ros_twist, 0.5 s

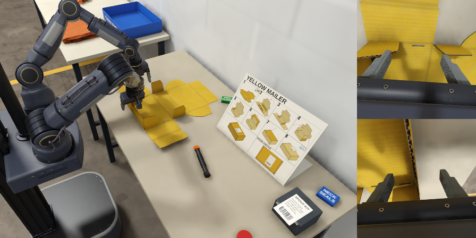R 458 32 56, 0 42 -91, -100 -1 0, 80. L 561 135 92, 13 0 -99, 99 1 13, 87. Base. Camera 132 -1071 972, 36 65 -67, 88 -48 0

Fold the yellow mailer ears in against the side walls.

right_twist: {linear: {x: 0.001, y: 0.000, z: 0.000}, angular: {x: 0.00, y: 0.00, z: 0.00}}
right_gripper: {position: 0.021}
left_twist: {linear: {x: 0.000, y: 0.000, z: 0.000}, angular: {x: 0.00, y: 0.00, z: 0.00}}
left_gripper: {position: 0.088}
cmd_vel: {linear: {x: 0.000, y: 0.000}, angular: {z: 0.000}}
